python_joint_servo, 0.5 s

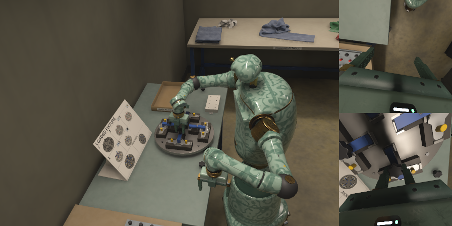R joints 85 25 -77 100 -144 123 144, 476 -82 949, 0 0 -100, -91 41 0, 34. L joints 132 94 -107 121 -133 132 -131, 341 451 1045, 0 0 -100, -94 34 0, 110. Torso joints 303. Base. Camera 453 1275 2126, 4 -79 -61, -100 1 -9
right.servo_j([1.475, 0.430, -1.336, 1.738, -2.522, 2.150, 2.510])
right.gripper.move(0.034)
left.servo_j([2.307, 1.649, -1.876, 2.116, -2.313, 2.312, -2.282])
left.gripper.move(0.110)
torso.move(0.303)
base.move(0.000, 0.000, 0.000)

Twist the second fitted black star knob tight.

right.servo_j([1.475, 0.428, -1.335, 1.738, -2.523, 2.152, 2.520])
right.gripper.move(0.046)
left.servo_j([2.307, 1.648, -1.876, 2.116, -2.313, 2.311, -2.282])
